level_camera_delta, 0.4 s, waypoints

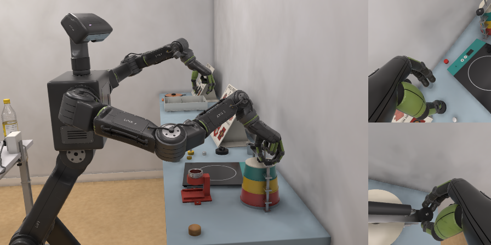R 272 471 1255, 0 100 0, 94 0 -34, 21, tips 11 29 124, 25 63 125, 6 65 125, -10 43 56, -22 42 51. L 73 323 1744, 0 100 1, -96 0 28, 35, tips 15 -22 125, 24 -71 125, 6 -71 125, -10 -41 66, -21 -39 59. Base. Camera 664, -1 26 97, 100 3 0

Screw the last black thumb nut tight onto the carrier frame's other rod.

R500500499500509500485t511527490i497486495m499488495r500499500l501499500 L500500500500500500499t500501500i500501500r500500500l500500500 B500500500
